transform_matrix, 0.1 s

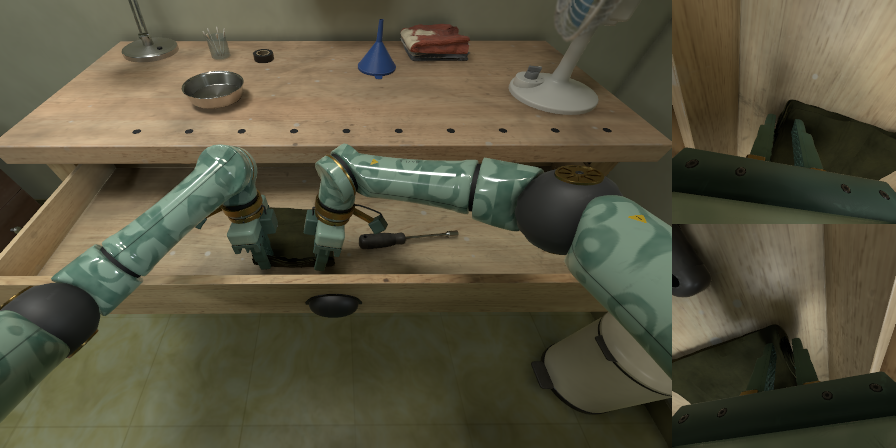R 523 32 751, -15 21 -97, -99 1 16, 22. L 526 145 751, -15 -13 -98, 99 -1 -15, 22. Base. Head 0 50. Camera 190 0 1261, 64 0 -77, 0 -100 0
right matrix: -0.040 -0.988 -0.151 0.523 -0.979 0.008 0.206 0.032 -0.202 0.156 -0.967 0.751; gripper: 0.022
left matrix: -0.014 0.988 -0.153 0.526 0.991 -0.006 -0.133 0.145 -0.133 -0.154 -0.979 0.751; gripper: 0.022
base: 0.000 0.000 0.000
head: 0.001 0.873

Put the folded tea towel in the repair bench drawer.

right matrix: -0.043 -0.988 -0.151 0.522 -0.978 0.011 0.206 0.032 -0.202 0.156 -0.967 0.751; gripper: 0.036
left matrix: -0.016 0.987 -0.163 0.526 0.991 -0.006 -0.133 0.145 -0.133 -0.163 -0.978 0.751; gripper: 0.036
